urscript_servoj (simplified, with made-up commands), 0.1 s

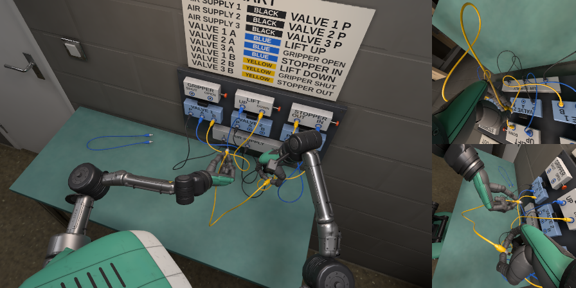R joints 114 41 -68 74 106 -106 -18, 528 -205 292, -25 -21 -95, 45 84 -30, 1, tips 18 35 106, 19 57 107, 7 45 63, -10 43 56, -22 41 51. L joints 102 25 -72 113 43 -78 -74, 571 -44 289, 100 1 0, -1 59 81, 3, tips 15 -36 124, 25 -55 127, 6 -53 125, -10 -43 56, -22 -42 51. Torso joints 182. Base. Camera 47 -210 1104, 56 21 -80, 34 -94 -1
right: servoj([1.9880, 0.7236, -1.1825, 1.2982, 1.8415, -1.8509, -0.3081])
right: rq_move(251)
right: set_thumb([0.018, 0.035, 0.106])
right: set_index([0.019, 0.057, 0.107])
right: set_middle([0.007, 0.045, 0.063])
right: set_ring([-0.010, 0.043, 0.056])
right: set_little([-0.022, 0.041, 0.051])
left: servoj([1.7873, 0.4381, -1.2602, 1.9804, 0.7528, -1.3625, -1.2902])
left: rq_move(248)
left: set_thumb([0.015, -0.036, 0.124])
left: set_index([0.025, -0.055, 0.127])
left: set_middle([0.006, -0.053, 0.125])
left: set_ring([-0.010, -0.043, 0.056])
left: set_little([-0.022, -0.042, 0.051])
set_torso([0.182])
set_base([0.000, 0.000, 0.0000])

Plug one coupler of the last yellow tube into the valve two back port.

right: servoj([1.9899, 0.7200, -1.1830, 1.3000, 1.8410, -1.8513, -0.3032])
right: rq_move(255)
right: set_thumb([0.019, 0.043, 0.103])
right: set_index([0.020, 0.049, 0.102])
right: set_middle([0.007, 0.044, 0.063])
right: set_ring([-0.011, 0.042, 0.057])
right: set_little([-0.021, 0.041, 0.051])
left: servoj([1.7860, 0.4452, -1.2579, 1.9868, 0.7542, -1.3613, -1.2903])
left: rq_move(255)
left: set_thumb([0.016, -0.046, 0.121])
left: set_index([0.023, -0.045, 0.124])
left: set_middle([0.006, -0.049, 0.123])
left: set_ring([-0.010, -0.043, 0.055])
left: set_little([-0.021, -0.041, 0.051])
set_base([0.001, -0.037, 0.0013])
